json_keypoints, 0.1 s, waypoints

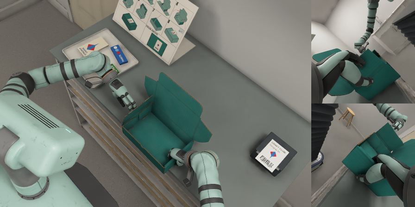R 451 -94 17, 0 5 -100, -1 100 5, 5, tips 13 31 104, 18 48 105, 4 49 105. L 445 170 117, 1 -50 -87, -2 87 -50, 44, tips 13 -11 104, 17 -67 105, 3 -68 106. Base. Camera 77 -314 1110, 39 36 -85, 72 -69 4
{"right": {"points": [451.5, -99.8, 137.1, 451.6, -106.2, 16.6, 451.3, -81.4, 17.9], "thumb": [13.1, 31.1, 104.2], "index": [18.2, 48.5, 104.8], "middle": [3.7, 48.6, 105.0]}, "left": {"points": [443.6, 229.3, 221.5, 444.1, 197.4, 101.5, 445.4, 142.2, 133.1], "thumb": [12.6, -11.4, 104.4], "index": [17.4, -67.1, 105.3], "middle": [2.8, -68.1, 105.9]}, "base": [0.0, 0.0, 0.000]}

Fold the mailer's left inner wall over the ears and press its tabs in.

{"right": {"points": [451.5, -100.0, 137.1, 451.5, -103.4, 16.7, 451.2, -83.5, 17.8], "thumb": [14.1, 41.1, 100.2], "index": [17.2, 43.4, 102.8], "middle": [3.9, 44.1, 102.8]}, "left": {"points": [443.7, 210.5, 214.9, 444.8, 180.6, 94.4, 445.8, 124.8, 125.1], "thumb": [12.7, -11.1, 104.4], "index": [17.4, -67.2, 105.3], "middle": [2.6, -68.8, 106.0]}, "base": [0.2, 0.0, 0.000]}
